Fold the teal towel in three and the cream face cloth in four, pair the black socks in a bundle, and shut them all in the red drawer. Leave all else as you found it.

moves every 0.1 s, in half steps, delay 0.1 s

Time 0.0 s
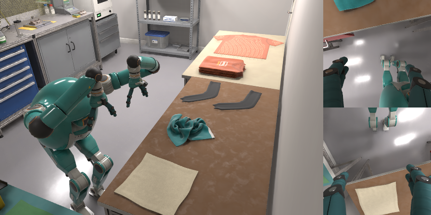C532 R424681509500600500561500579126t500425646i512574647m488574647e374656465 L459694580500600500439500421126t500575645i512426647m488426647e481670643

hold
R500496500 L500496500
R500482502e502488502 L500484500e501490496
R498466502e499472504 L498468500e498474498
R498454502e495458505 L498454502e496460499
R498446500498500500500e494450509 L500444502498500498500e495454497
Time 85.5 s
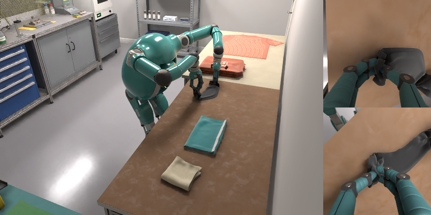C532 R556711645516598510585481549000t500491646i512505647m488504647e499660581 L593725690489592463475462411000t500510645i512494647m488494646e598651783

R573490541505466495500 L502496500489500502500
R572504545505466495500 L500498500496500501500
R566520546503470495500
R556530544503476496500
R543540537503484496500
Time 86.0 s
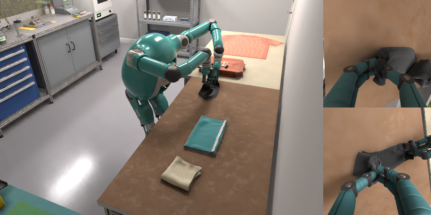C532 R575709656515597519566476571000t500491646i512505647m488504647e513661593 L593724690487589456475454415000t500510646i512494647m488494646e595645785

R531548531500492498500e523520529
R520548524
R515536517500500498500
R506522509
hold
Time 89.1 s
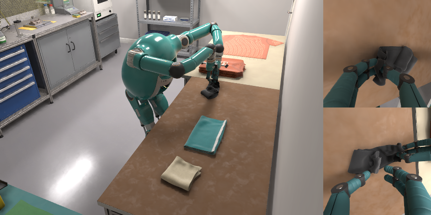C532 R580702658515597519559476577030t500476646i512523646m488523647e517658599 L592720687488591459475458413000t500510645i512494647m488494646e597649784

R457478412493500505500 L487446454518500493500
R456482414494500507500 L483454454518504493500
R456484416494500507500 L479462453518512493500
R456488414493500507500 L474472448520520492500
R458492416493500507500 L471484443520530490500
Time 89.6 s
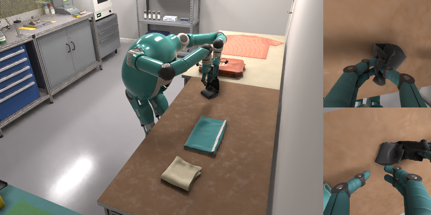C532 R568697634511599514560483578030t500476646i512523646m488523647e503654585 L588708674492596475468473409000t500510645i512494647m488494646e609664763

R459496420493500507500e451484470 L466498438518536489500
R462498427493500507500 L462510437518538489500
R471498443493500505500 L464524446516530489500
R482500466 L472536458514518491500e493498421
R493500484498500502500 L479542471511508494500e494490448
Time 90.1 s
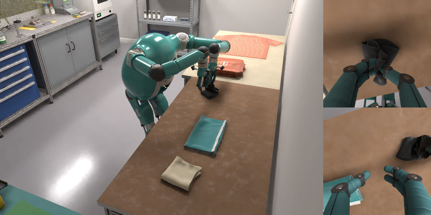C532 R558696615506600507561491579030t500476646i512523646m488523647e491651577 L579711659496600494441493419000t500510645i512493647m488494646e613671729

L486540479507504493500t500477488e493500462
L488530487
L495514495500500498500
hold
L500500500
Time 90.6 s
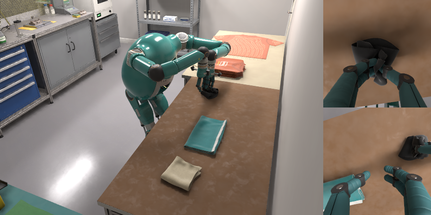C532 R558696614505600507561491579030t500476646i512523646m488523647e489651577 L576718655500600499439499421000t500509645i512493647m488494646e611671720

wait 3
Rt500498500i500501500m500501500
Rt500490500i500510500m500510500 Lt500482491i500514493m500513494
Lt500497496i500500497m500499498
L500498500t500511500i500487500m500487500
Ri500503500m500503500 Lt500515500i500485500m500484500
Lt500516502i500485501m500484501
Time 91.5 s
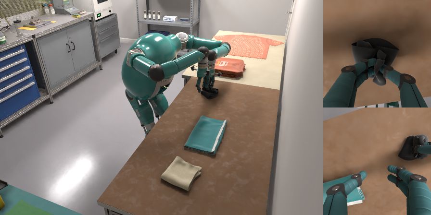C532 R558696614505600507561491579048t500467646i512532647m488532647e490651577 L576718655500600499439499421005t500512644i512490646m488490646e611671720

Lt500507500i500492500m500492500
Lt500502500i500497500m500498500
Lt500499500
Li500501500
L500500498
L498500498
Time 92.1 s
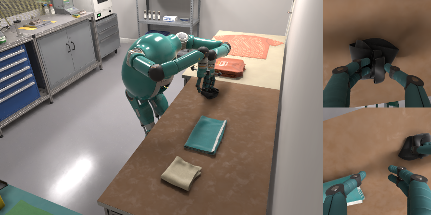C532 R558696614505600507561491579050t500466646i512533646m488533647e490651577 L576718655500600499439499421031t500525645i512477647m488477646e611671720

hold
hold
L500498500
L495494493
L489486485
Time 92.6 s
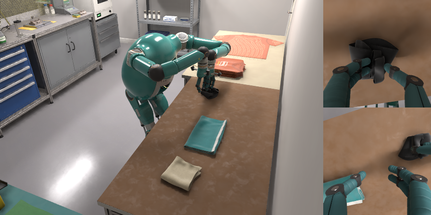C532 R558696614505600507561491579050t500466646i512533646m488533647e490651577 L576717655500600499439499421030t500524646i512477647m488477646e611671720

L485476483e495480473
L487466483e498460477
R495500495500506500500 L489454482500500502500e498454479
R485500485500516498500 L494442478497498504500
R465500462501538496500 L494454460491496506500
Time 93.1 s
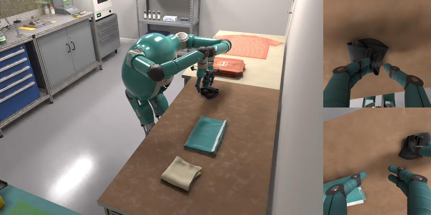C532 R557696613506600507563491577050t500466646i512533646m488533647e489651576 L572708650499600499439498421030t500524646i512477647m488477646e610664714

R441500439501564494500 L490478437485494511500
R429502427502580492500 L489496424483494513500
R428502424502584492500 L489504422481494513500
R429500427502584492500 L491506423479492512500
R431500429501582494500e401482494 L493506425479492512500
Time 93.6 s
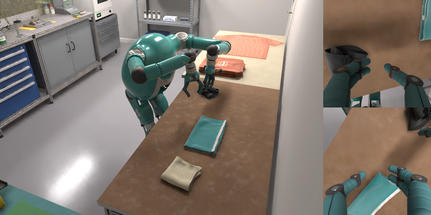C532 R541696596515599501596485523050t500466646i512533646m488533647e467651569 L570704632489598484445481419030t500524646i512477647m488477646e608663707

R433500429501580494500e406480501 L491506425481494513500
R433500429502580492500e411478508 L491506425481494513500
R441500439501568494500 L491504435484494511500
R451500451501554496500 L492504447486494509500
R471500470500532498500 L496502469491496504500
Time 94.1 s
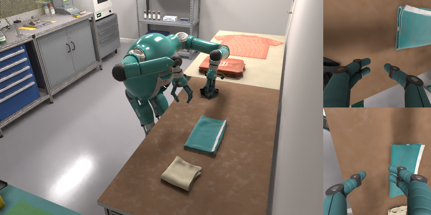C532 R524696578518598491588480456050t500466646i512533646m488533647e442646570 L567706612480593468453463420030t500524646i512477647m488477646e604669699

R488500487500512500500 L500502488
L500500498498500500500
hold
R502500500500500500500
hold
R500500500 B499498503
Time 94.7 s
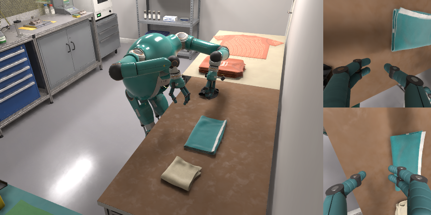C532 R522696575518598489583479448050t500466646i512533646m488533647e438645571 L567706609480592465454460421030t500524646i512477647m488477646e603670698

B497496507
L500500500 B495493512
B494490516
B492488521
B490485525
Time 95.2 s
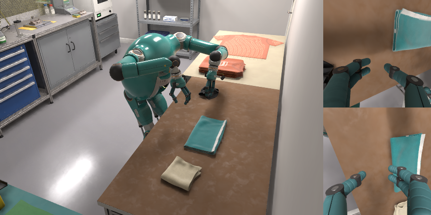C532 R523696576518598490584479451050t500466646i512533646m488533647e439645569 L567706612481592465457460419030t500524646i512477647m488477646e600670701

B489483529
B487480533
B486478537
B485476541
B483474544
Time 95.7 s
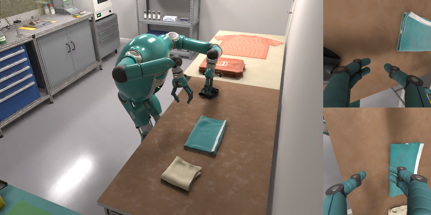C532 R526696578519598492590479461050t500466646i512533646m488533647e444645562 L566706619485592463466460415030t500524646i512477647m488477646e589670712

B482472548
B481469551
B480467554
B479466557
B478465560
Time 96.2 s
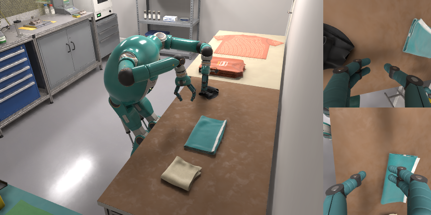C532 R531696583520598495595479478050t500466646i512533646m488533647e453645552 L563706631492591460482460410030t500524646i512477647m488477646e568670726

B477463562
B477461564
B476460565
B476460567
B476460567
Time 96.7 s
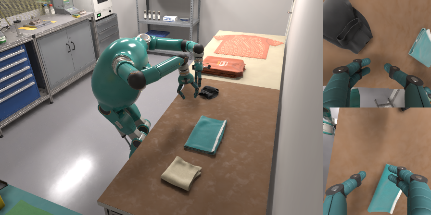C532 R536696591521598500598479501050t500466646i512533646m488533647e467645542 L556706645502591460504460409030t500524646i512477647m488477646e538670738

B475458569
B475458570
B475458570
B475458570
B475458569
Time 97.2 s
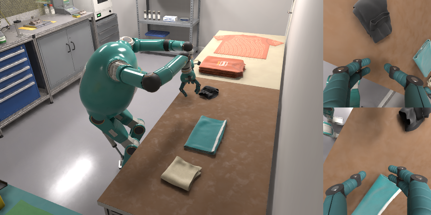C532 R539696600520598506594479526050t500466646i512533646m488533647e486645536 L545706657512591461527460413030t500524646i512477647m488477646e504670744

B475459568
B475459568
B475460567
B476461565
B477462563
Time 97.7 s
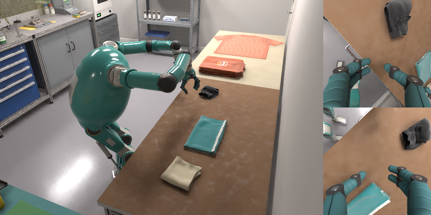C532 R539696610518598510585479549050t500466646i512533646m488533647e504645534 L530706667521591466549460423030t500524646i512477647m488477646e469670740

B478463562
B478464560
B479466557
B480468553
B481470551
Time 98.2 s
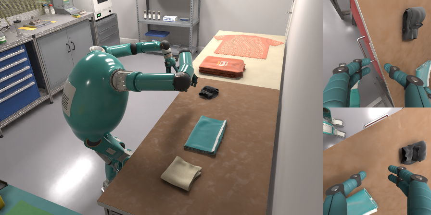C532 R538696619515598514571479567050t500466646i512533646m488533647e521645537 L516706672529592472565460436030t500524646i512477647m488477646e440670729

B483472547
B484474544
B485476540
B486478537
B487481533
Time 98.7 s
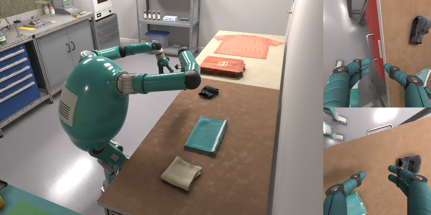C532 R536696625512598517559479578050t500466646i512533646m488533647e533645541 L505706673533592477575460448030t500524646i512477647m488477646e420670716

B489484528
B491486524
B492488520
B494491515
B496494511
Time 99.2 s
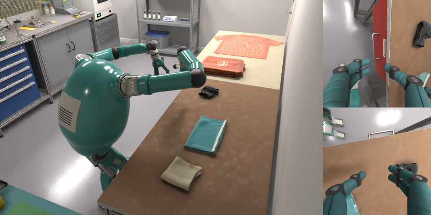C532 R534696628511598518550479584050t500466646i512533646m488533647e540645545 L498706673535592480580460456030t500524646i512477647m488477646e409670707

B497496507
hold
hold
hold
hold
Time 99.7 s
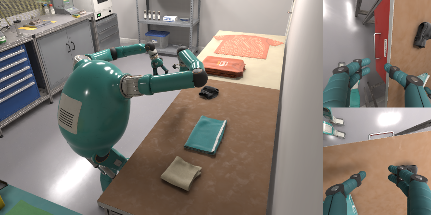C532 R533696629510598518548479585050t500466646i512533646m488533647e541645545 L497706673536592481581460458030t500524646i512477647m488477646e407670705

L504522499499498496500
L509546496495498493500
L513574495494496489500
L517588495493496484500
L520598494491496484500
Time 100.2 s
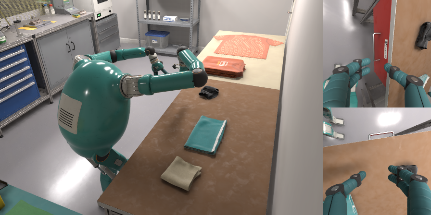C532 R533696629510598518548479585050t500466646i512533646m488533647e541645545 L499715673540589480580455460030t500524646i512477647m488477646e405677705

L520600492491494484500
L522598490493494484500
L524592491493496484500
L527580489495498487500
L529570488498498491500
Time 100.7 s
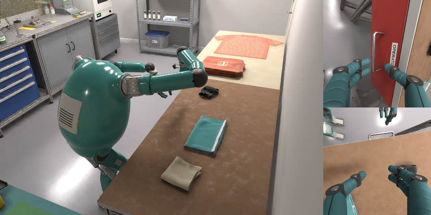C532 R533696629510598518548479585050t500466646i512533646m488533647e541645545 L505741670554581476574441467030t500524646i512477647m488477646e401695700

L531556486499498496500
L533550486499498496500
L531546486
L529544488498500498500
L529536489498500498500
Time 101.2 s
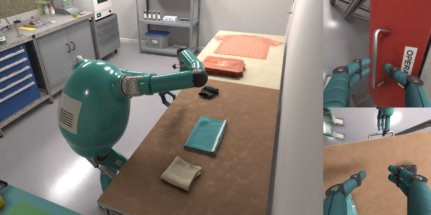C532 R533696629510598518548479585050t500466646i512533646m488533647e541645545 L513757667558578475571437469030t500524646i512477647m488477646e406703692

L522530490
L513518495
hold
L502500498
Lt500503501
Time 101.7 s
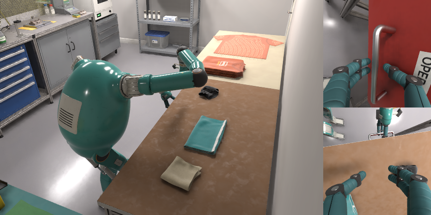C532 R533696629510598518548479585050t500466646i512533646m488533647e541645545 L517763665559577474571436469028t500522645i512477647m488477646e410706687

Lt500498501i500504500m500504500
Lt500497501i500505500
Lt500496500i500505500m500504500
Lt500495500i500505500m500504500
Lt500495500i500505500m500504500
Lt500495500i500505500m500504500
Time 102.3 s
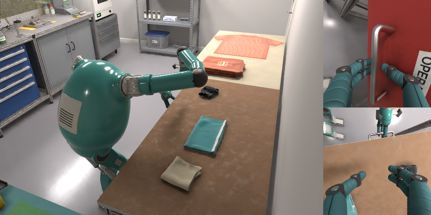C532 R533696629510598518548479585050t500466646i512533646m488533647e541645545 L518763665558577474571436469017t500517645i512483647m488482646e411706687

Lt500495500i500505500m500505500
Lt500495500i500505500
Lt500495500i500505500m500505500
Lt500495500i500505500m500505500
Lt500495500i500505500m500505500
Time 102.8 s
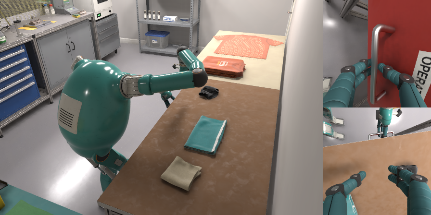C532 R533696629510598518548479585050t500466646i512533646m488533647e541645545 L518763665558577474571436469002t500509645i512491647m488489646e411706687

Lt500497500i500505500m500505500
Lm500505500
Lt500496499i500503499m500503499
Lt500486493i500511495m500510495
Lt500480488i500516491m500514492
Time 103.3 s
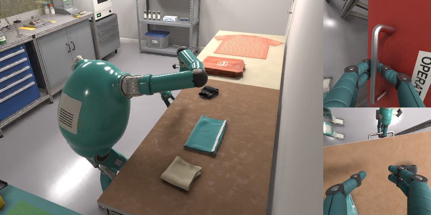C532 R533696629510598518548479585050t500466646i512533646m488533647e541645545 L518763665558577474571436469000t500505645i512495647m488495646e410706687

Lt500486492i500512494m500510495
Lt500490495i500509496m500507497
Lt500496498i500504498m500503499
L491500502t500501500i500501500m500499501
L482500507t500501500i500500499m500499501
L475500511502500500500i500501499m500499500
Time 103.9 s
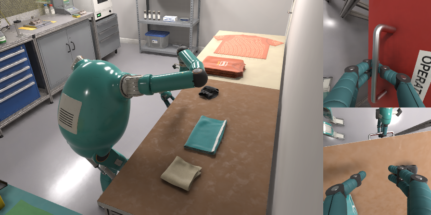C532 R533696629510598518548479585050t500466646i512533646m488533647e541645545 L517763665558577474571436469000t500504645i512496646m488495646e410706688

L471500514504500503500t500495498i500503499m500502499
L457502520504500509500t500480489i500512494m500512494
L439502529505500515500t500468479i500520489m500520489
L421504537508498520500t500466476i500522487m500520488
L412504541510498520500t500470478i500521487
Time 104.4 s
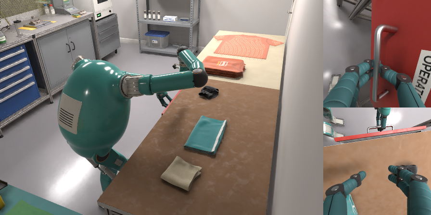C532 R533696629510598518548479585050t500466646i512533646m488533647e541645545 L506763670553582477575443467000t500503644i512500644m488499644e403705693

L408504543508500520500t500471479
L406502542506500520500
L403502544505500515500
L401504545504500511500
L399504547t500472480
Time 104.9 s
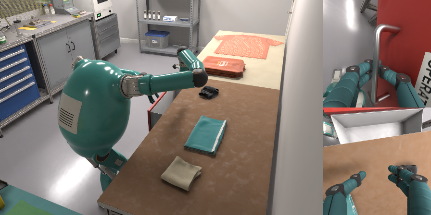C532 R533696629510598518548479585050t500466646i512533646m488533647e541645545 L482764680540590483583457464000t500502643i512501644m488500643e388700702

L397502546501500504500
L399502547
L399502547499500504500
L399502547501500504500
L399504547
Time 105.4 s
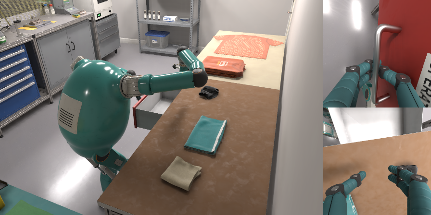C532 R533696629510598518548479585050t500466646i512533646m488533647e541645545 L456764692537591484584460464000t500501643i512501644m488500643e364694706

L401504543e418454500
L406502542499500504500
L423502536
L444502525
L469502514
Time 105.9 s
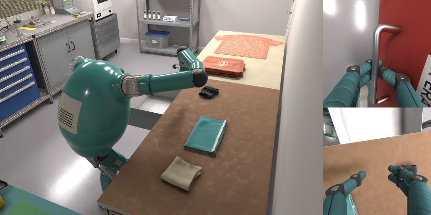C532 R533696629510598518548479585050t500466646i512533646m488533647e541645545 L433764701535592485585461463000t500498642i512503643m488501643e344684706

L489500506t500476482i500517490
hold
L500500502502500500500
hold
hold
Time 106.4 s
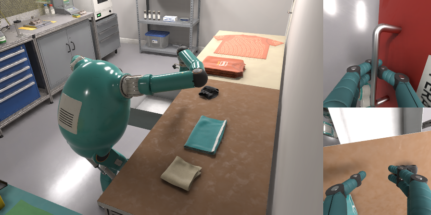C532 R533696629510598518548479585050t500466646i512533646m488533647e541645545 L430764703535592485585462463000t500498642i512503643m488501643e341682705

hold
L500498500t500486489i500508494m500508495
Lt500510500i500487502m500488502
Lt500529504i500473504m500475504
Lt500534504i500468504m500469504
Lt500537505m500473504
Lt500527500i500483501m500485501
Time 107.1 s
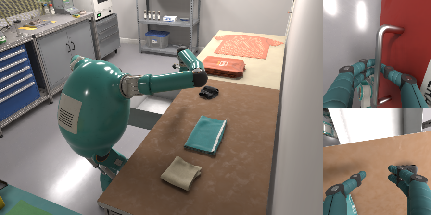C532 R533696629510598518548479585050t500466646i512533646m488533647e541645545 L430764703535593485585462463018t500518645i512484646m488482646e341682705

Lt500519498
hold
L502498498t500507499
Lt500503500
Lt500501501
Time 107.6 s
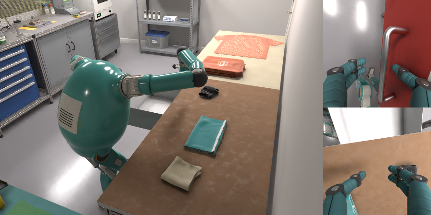C532 R533696629510598518548479585050t500466646i512533646m488533647e541645545 L430764703535593485585462463059t500543644i512467646m488467647e341682705

L502496498t500499502
L494484501t500498502
L485470505t500497501
L478458510t500495500
L476450509500502502500t500494500
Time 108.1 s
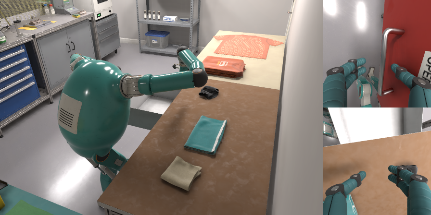C532 R533696629510598518548479585050t500466646i512533646m488533647e541645545 L428759703535592485585462463055t500540646i512467646m488467647e339679705

L480436510501508504500
L484420509503516507500
L489410506504522509500
L493404505506526511500
L508402500506534511500
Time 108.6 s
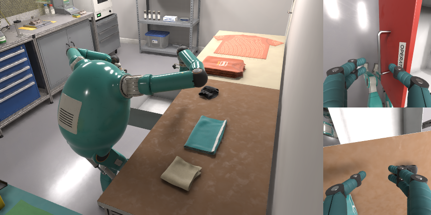C532 R533696629510598518548479585050t500466646i512533646m488533647e541645545 L423739706528595484581468451050t500535646i512467647m488467647e335666705

L528400493508542510500
L556410485510552510500
L580424475513562509500e611506535
L600438469513568507500e637504530
R500500500500502500500 L607444466513568505500
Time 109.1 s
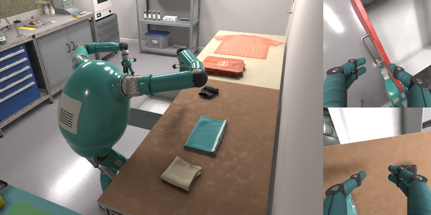C532 R533696629510598518548479585050t500466646i512533646m488533647e541645545 L437715702512598484551480417050t500534646i512467647m488467647e352663711

R500502498500506500500 L609450465514568503500
R501506494500510500500 L610458461514570501500
R502506492502516498500 L615464458516572499500
R500508490502522498500 L615472456519572496500
R500510488502530498500 L615482454520572492500
